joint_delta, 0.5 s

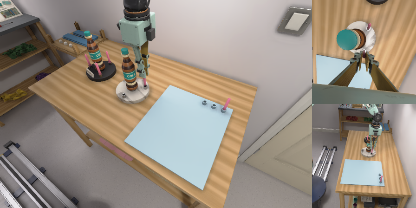R joints -5 41 102 0 37 91, 807 69 129, 0 0 -100, 100 7 0, 11. Torso joints 151. Camera 365 -294 567, 53 36 -76, 53 -85 -3

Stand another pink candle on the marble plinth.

R500507502500491500491
